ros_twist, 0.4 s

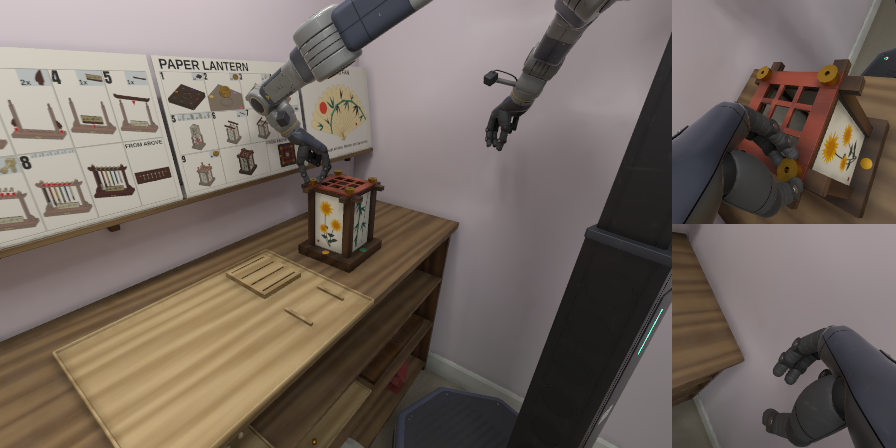R 303 -198 328, 0 0 -100, 83 -56 0, 34, tips 15 23 125, 24 71 126, 6 71 125, -10 40 67, -21 39 60. L 520 270 232, 0 0 -100, 30 95 0, 17, tips 15 -30 124, 24 -61 125, 6 -63 125, -10 -43 56, -22 -42 51. Base. Camera -256 693 498, 76 -49 -41, -53 -85 3

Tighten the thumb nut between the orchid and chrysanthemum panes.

right_twist: {linear: {x: 0.000, y: 0.000, z: 0.000}, angular: {x: 0.00, y: 0.00, z: 0.00}}
right_gripper: {position: 0.034}
right_thumb: {thumb_x: 0.000, thumb_y: 0.000, thumb_z: 0.000}
right_index: {index_x: 0.000, index_y: 0.000, index_z: 0.000}
right_middle: {middle_x: 0.000, middle_y: 0.000, middle_z: 0.000}
right_ring: {ring_x: 0.000, ring_y: 0.000, ring_z: 0.000}
right_little: {little_x: 0.000, little_y: 0.000, little_z: 0.000}
left_twist: {linear: {x: 0.002, y: -0.004, z: 0.004}, angular: {x: 0.00, y: 0.00, z: -0.02}}
left_gripper: {position: 0.002}
left_thumb: {thumb_x: 0.002, thumb_y: -0.018, thumb_z: -0.005}
left_index: {index_x: 0.001, index_y: 0.008, index_z: -0.003}
left_middle: {middle_x: 0.001, middle_y: 0.005, middle_z: -0.002}
left_ring: {ring_x: 0.000, ring_y: 0.000, ring_z: 0.000}
left_little: {little_x: 0.000, little_y: 0.000, little_z: 0.000}
cmd_vel: {linear: {x: 0.000, y: 0.000}, angular: {z: 0.000}}
